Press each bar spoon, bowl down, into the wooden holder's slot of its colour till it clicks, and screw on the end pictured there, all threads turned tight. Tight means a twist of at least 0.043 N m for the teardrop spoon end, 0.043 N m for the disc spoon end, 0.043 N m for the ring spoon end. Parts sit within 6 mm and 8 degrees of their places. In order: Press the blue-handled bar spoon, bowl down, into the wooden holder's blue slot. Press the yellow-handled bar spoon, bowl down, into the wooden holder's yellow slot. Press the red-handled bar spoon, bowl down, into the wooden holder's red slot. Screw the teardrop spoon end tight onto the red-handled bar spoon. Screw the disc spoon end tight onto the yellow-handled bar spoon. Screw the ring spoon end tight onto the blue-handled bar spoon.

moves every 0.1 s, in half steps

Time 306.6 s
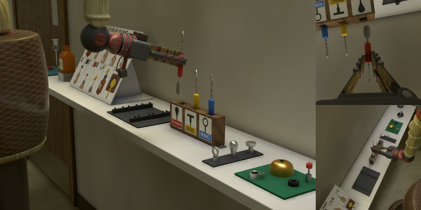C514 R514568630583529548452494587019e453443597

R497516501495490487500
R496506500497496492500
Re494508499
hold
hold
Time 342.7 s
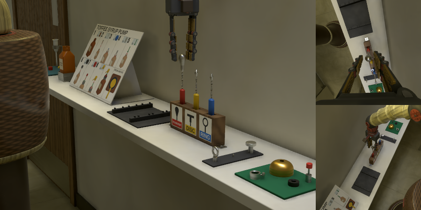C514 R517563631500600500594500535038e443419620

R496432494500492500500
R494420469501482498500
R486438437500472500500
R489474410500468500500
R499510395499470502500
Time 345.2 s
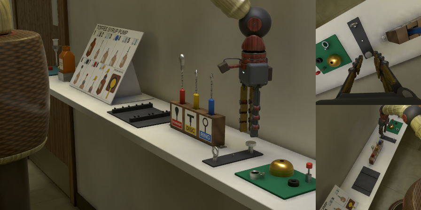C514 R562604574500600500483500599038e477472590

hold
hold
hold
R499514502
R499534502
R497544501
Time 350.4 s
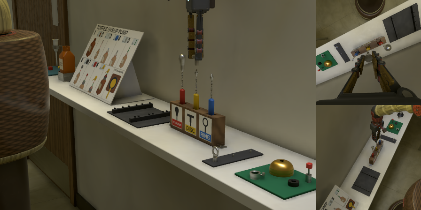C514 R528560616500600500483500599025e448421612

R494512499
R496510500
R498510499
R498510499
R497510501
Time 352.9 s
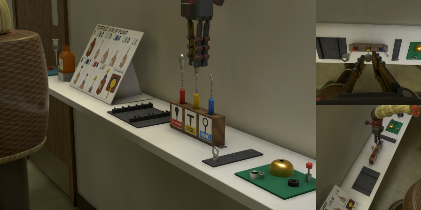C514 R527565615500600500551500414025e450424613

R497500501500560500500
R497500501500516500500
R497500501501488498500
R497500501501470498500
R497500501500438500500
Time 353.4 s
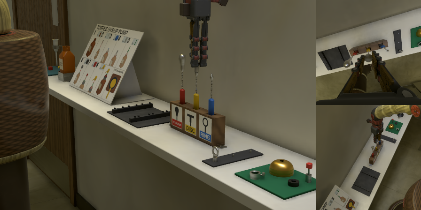C514 R527565616500600500537500407025e450424613

R499500502500406500500
R498496499501390498500
R496494498501388498500
R494494498500388500500
R496494500500386500500
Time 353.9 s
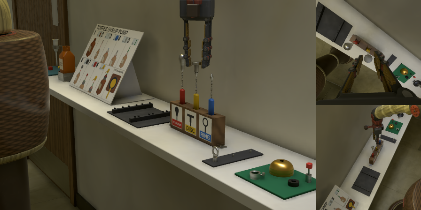C514 R527565616500600500597500474038e450424613

R497496501500386500500
R497496501500386500500
R496498498500386500500
R496496498500388500500
R496496498500388500500
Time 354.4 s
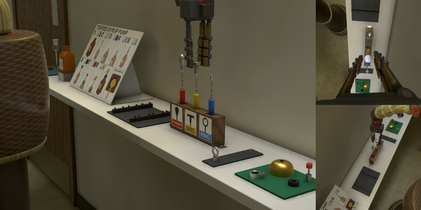C514 R527565616500600500572500569038e450424612

R497496501498386499500
R497496501499386497500
R496496500500388500500
R496496498500388500500
R498496499500386500500
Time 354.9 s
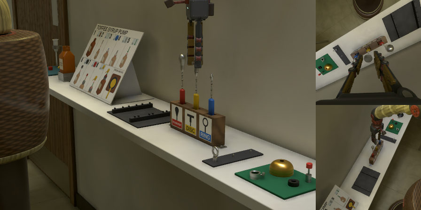C514 R527565616500600500479500598038e450424613

R498496499500386500500
R496496500500388500500
R496496500500388500500
R496496500498386499500
R498496499499386497500
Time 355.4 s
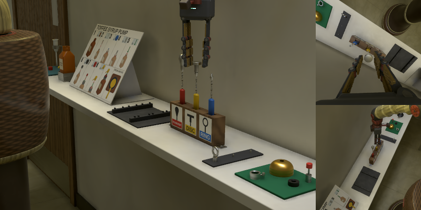C514 R527565616500600500406500533038e450424613

R497498501500386500500
R496496500500388500500
R496496500500388500500
R498496499500386500500
R498496499500386500462
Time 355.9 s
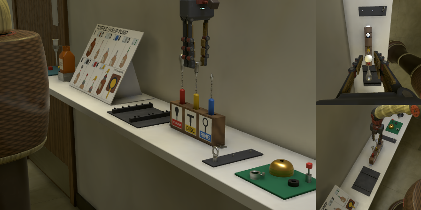C514 R527565616500600500423500437038e450424613

R498496499500388500500
R496496500501394498500
R496496500501432498500
R496496500500474500500
hold
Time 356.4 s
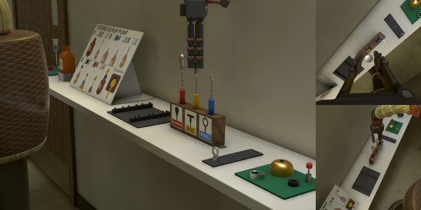C514 R527565616500600500482500402038e450424612

hold
hold
hold
hold
hold
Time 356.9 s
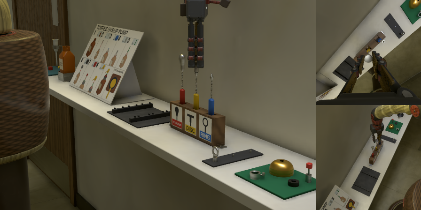C514 R527565616500600500482500402026e450424613

hold
R497496501500546500500
R497496501500592500500
R496496500500614500500
R496496500500616500500
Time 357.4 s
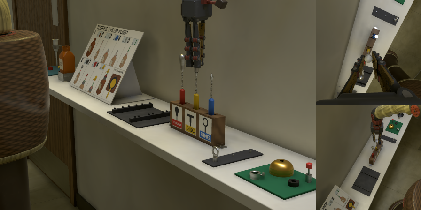C514 R527565616500600500436500424025e450424613

R497498501500616500500
R497498501500616500500
R497498501500616500500
R497498501500616500500
R497498501500616500500
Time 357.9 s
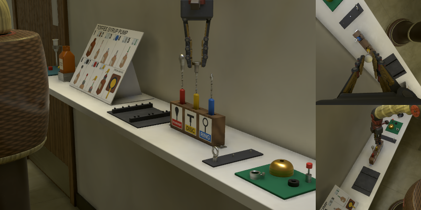C514 R527565615500600500402500518025e450424613

R497498501500616500500
R497498501500616500500
R497498501502616501500
R497498501503616499500
R497498501501616498500
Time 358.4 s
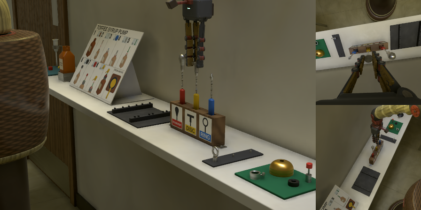C514 R527565615500600500466500594025e450424613

R497498501500616500500
R498498499502616501500
R498498499503616499500
R497498501501616498500
R497498501501616498500
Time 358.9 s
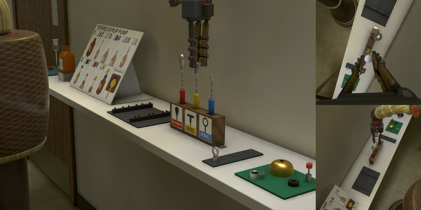C514 R527565616500600499564501577025e450424613

R498498499501616498500
R498498499501616498500
R498498499501616498500
R498498499501616498500
R498496499501616498500
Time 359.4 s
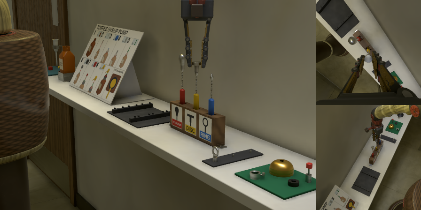C514 R527565616499600500599501483025e450424613

R497496501501616498500
R497496501501616498500
R498496499500616500500
R496496498500608500513
R496496500500566500500
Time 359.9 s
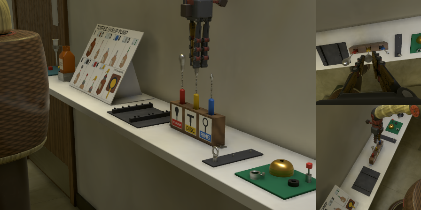C514 R528565616499600500536500407025e450424612

R496496500498518499500
R497496501498488499500
R497496501500470500500
R496496498500438500500
R496496498500406500500
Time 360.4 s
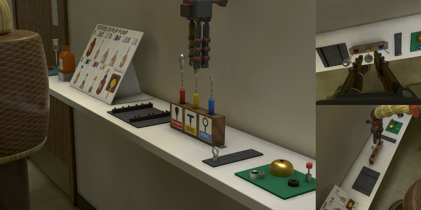C514 R528565616500600499549500413038e450424613

R496496500500390500500
R496496500500388500500
R496496500500388500500
R498496499500386500500
R498496499500386500500
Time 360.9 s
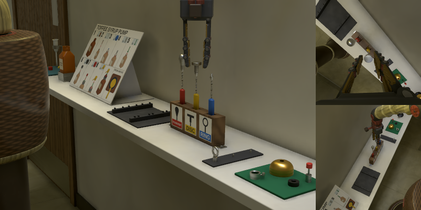C514 R527565616500600499600500494038e450424613

R496496498500386500500
R496496500500388500500
R496496500500388500500
R497496501500386500500
R498496499500386500500
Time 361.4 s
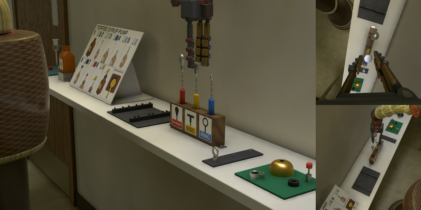C514 R527565616500600500557500582038e450424613

R498496499500388500500
R496496498500388500500
R496496500500386500500
R496496500500386500500
R497496501500386500500
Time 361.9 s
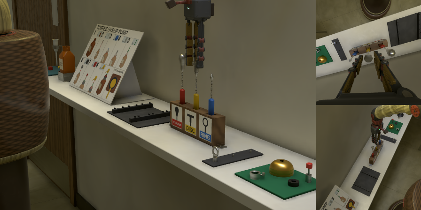C514 R527565616500600500460500591038e450424612

R498496499499388497500
R498498499499388497500
R496496500500386500500
R496496500500386500500
R497496501500388500500
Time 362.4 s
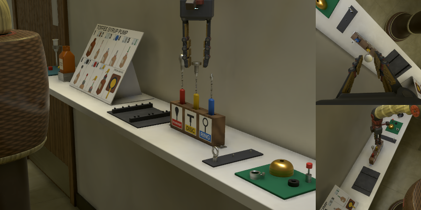C514 R528565616500600500401500513038e450424612

R496498500500388500500
R496496500498386499500
R496496498498386499500
R498496499500386500462
R498496499500388500500
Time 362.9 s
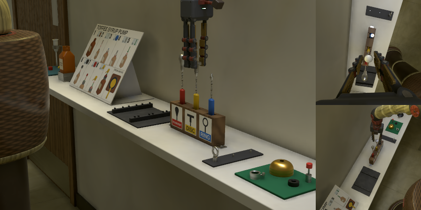C514 R527565616500600499437499422038e450424613

R497496501500396500500
R496496500500432500500
hold
R496496498501496498500
hold
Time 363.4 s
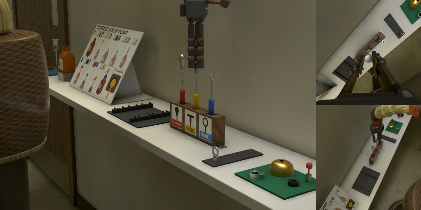C514 R527565615500600500483500402026e450424613

hold
R497496501
hold
hold
R497496501500546500500
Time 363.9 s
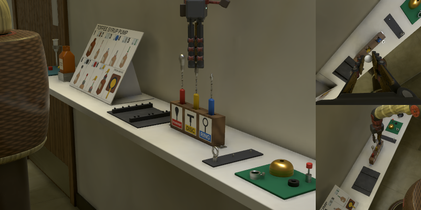C514 R527565616500600500482500402025e450424613

R496496500500592500500
R496496500502614501500
R496496498502616501500
R498496499500616500500
R497496501500616500500
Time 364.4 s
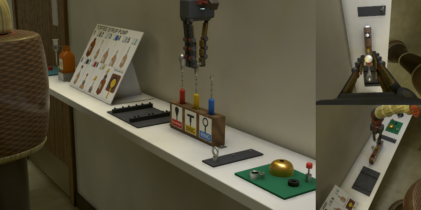C514 R527565615500600500410500457025e450424613

R497496501501616498500
R497498501501616498500
R497498501501616498500
R497498501501616498500
R497498501501616498500
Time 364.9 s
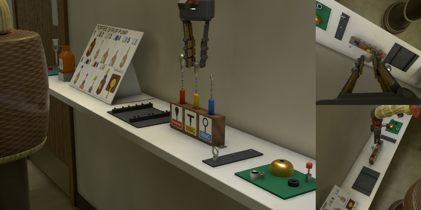C514 R527565615500600500417500556025e450424613

R497498501501616498500
R497498501501616498500
R497498501501616498500
R497498501500616500500
R497498501500616500500
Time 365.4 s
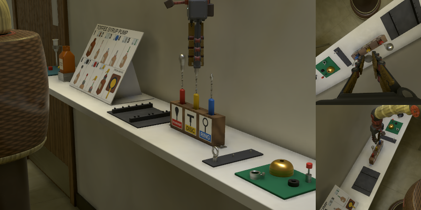C514 R527565616500600499507501600025e450424613

R498498499501616498500
R498498499501616498500
R497498501501616498500
R497498501500616500500
R498496499501616498500
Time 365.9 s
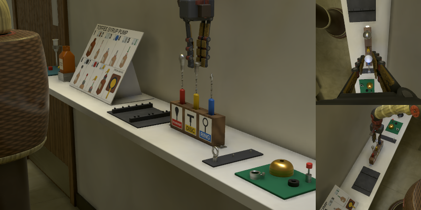C514 R527565616500600499590501544025e450424613

R498496499501616498500
R498496499501616498500
R497496501501616498500
R497496501501616498500
R498496499500616500500
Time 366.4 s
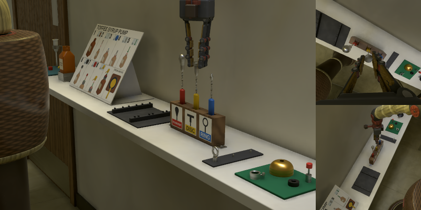C514 R527565616500600500583500444025e450424613

R498496499500616500500
R497496501501608498513
R497496501501566498500
R496496498500518500500
R498496499500486500500
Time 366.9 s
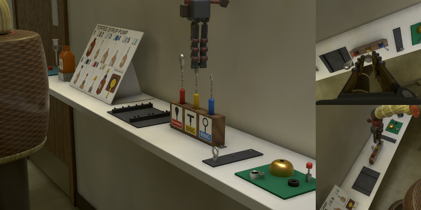C514 R527565616500600500527500404025e450424613

R497496501500470500500
R496496500500438500500
R494496499500406500500
R496496500500390500500
R496496500500386500500
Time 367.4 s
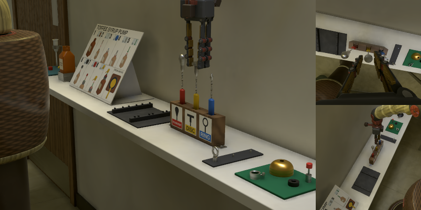C514 R527565616500600500578500438038e450424613

R498496499501386498500
R498496499501386498500
R496496498500386500500
R496496500498386499500
R496496500498386499500
